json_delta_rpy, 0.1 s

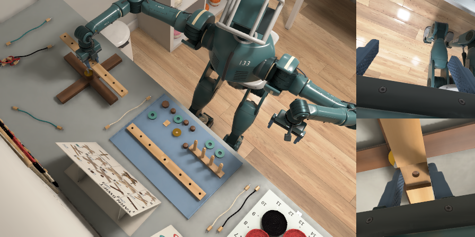R 392 -585 920, 1 1 -100, -98 19 0, 40. L 248 342 1030, -1 0 -100, 0 -100 0, 110. Base. Camera 1019 303 2370, -38 -23 -89, -57 82 3

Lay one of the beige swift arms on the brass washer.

{"right": {"position": {"x": -1.0, "y": -4.6, "z": -0.4}, "grip": 0.27}}
